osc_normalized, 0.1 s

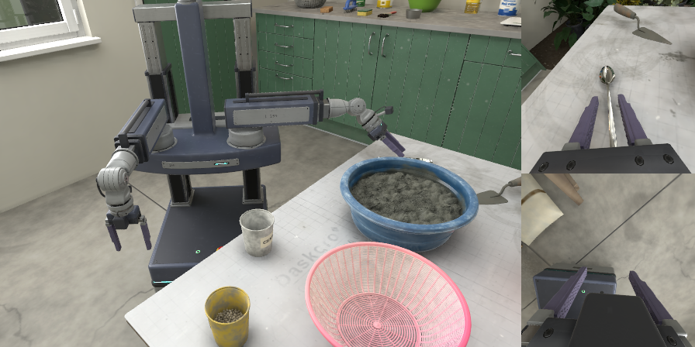R 474 -170 553, 0 0 -100, 0 -100 0, 80. L 114 744 636, 31 70 -65, 91 -41 0, 36. Camera 1278 225 1288, -85 0 -53, 2 100 -4

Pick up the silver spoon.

[-0.002, 0.001, -0.010, 0.000, 0.000, 0.000, -1.00, 0.000, 0.001, -0.013, 0.000, 0.000, 0.000, 0.09]
